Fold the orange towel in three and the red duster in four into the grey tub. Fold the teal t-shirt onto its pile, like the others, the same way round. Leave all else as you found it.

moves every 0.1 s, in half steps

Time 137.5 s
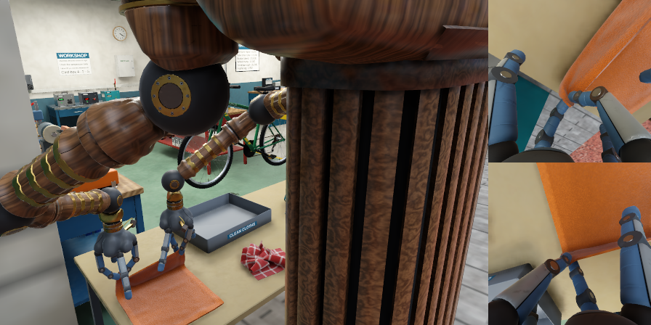C517 R432674526499600501405499532000t500492682i628500672m500509683r384500677e516544543 L388676490499600500586500552000t500510675i616500677m502490673r384500677e382567394

R524500472 L523500473
R526508472 L523506473e500504487
R524512472 L521512474e501504488
R524516472 L519516475e504510489
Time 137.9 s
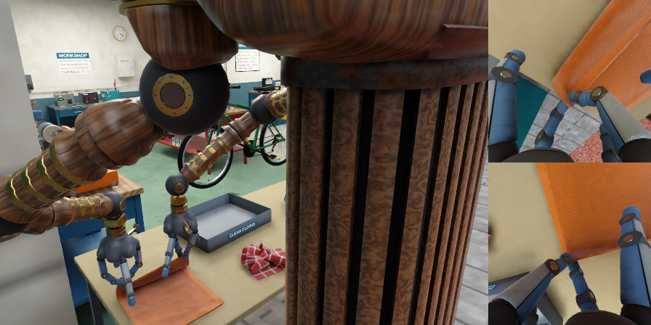C517 R436677520499600500405499532000t500492682i628500672m500509683r384500677e518544544 L392679485500600500586500552000t500510675i616500677m502490673r384500677e382568389

R525520474 L519520475e506514490
R523520475 L520520477e506514490
R521520479 L518520478e507514492
R521522479 L518520478e507514492
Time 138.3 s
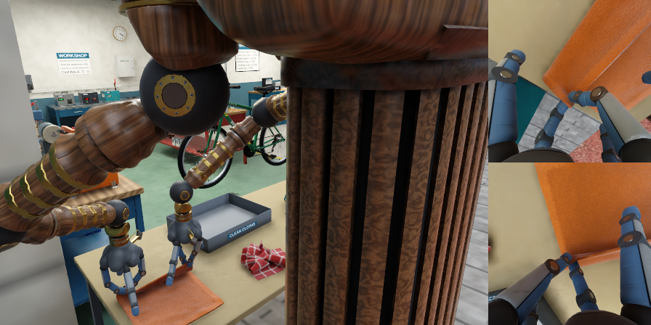C517 R441681515500600500405499532000t500492682i628500672m500509683r384500677e519547544 L396683480500600500586500552000t500510675i616500677m502490673r384500677e383571385

R521522479 L517522480e508512494
R521524479 L517524480e507514496
R518524482 L515526481e509514496
R518526482 L514526482e509516496
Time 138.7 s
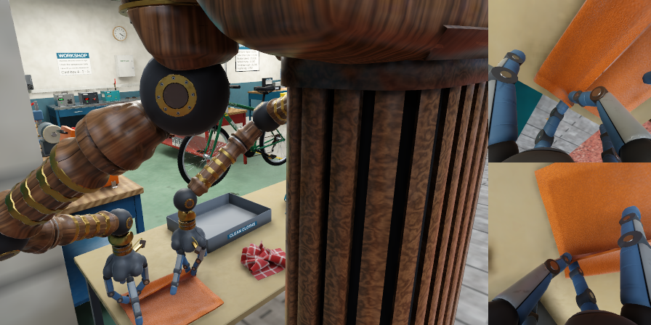C517 R444687511500600500405500532000t500492682i628500672m500509683r384500677e520551543 L399689476500600500586500552000t500510675i616500677m502490673r384500677e384574382

R516526483 L513524485e510514497
R515526486 L513524485e509514500
R511518490 L510518488
R508512494 L507512492
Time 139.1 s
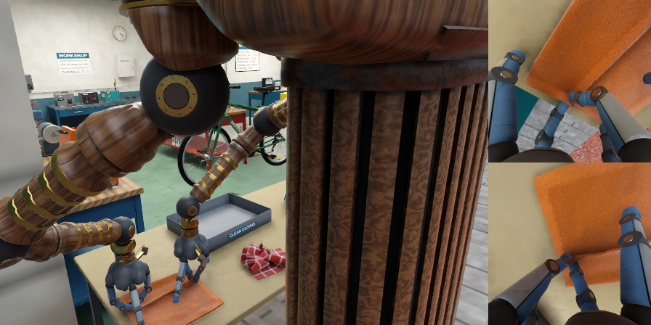C517 R447692508500600500405500532000t500492682i628500672m500509683r384500677e520554541 L401694473500600500586500552000t500510675i616500677m502490673r384500677e386577381

R505506497 L503506496
hold
L502498499
hold
Rt500537475m500448460 Lm498528478
Rt500525483i505500496m500462473r492500496 Lt500488491i508500496m498519486r492500496
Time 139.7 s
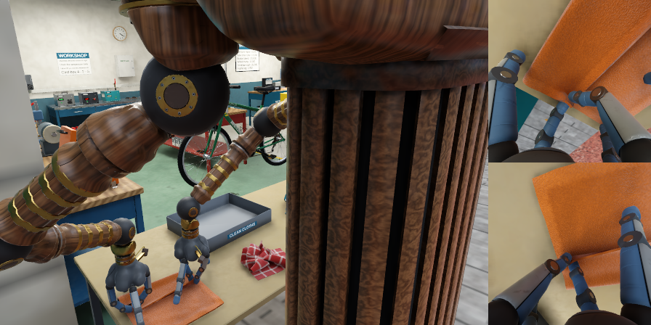C517 R447693508500600500405500532000t500492682i628500672m500509683r384500677e520555541 L401695473500600500586500552000t500510675i616500677m502490673r384500677e386577381

Rt500503493i513500490m500490489r480500488 Lt500502499i520500489m498501498r483500491
Rt500485498i512500491m500515498r479500487 L504498498t500513504i520500488m498487505r478500487
R504498498t500484498i512500491m500517495r484500489 Lt500515504i516500489m498483506r481500487
Rt500481498m501519496r487500490 Lt500513504i514500489m499484506r486500489
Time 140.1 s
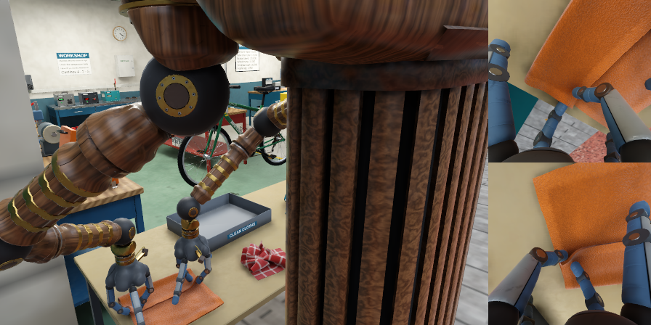C517 R447693507500600500405500532022t500479679i638500664m500520679r363500664e520555541 L401695473500600500586500552024t500523678i637500664m500479678r361500663e386577381

Rt500492499m501509499r491500493 Lt500506502m500493502r491500492
Rt500498500i505500496m500502501r493500495
Rt500502501i505500495
Rr499500499
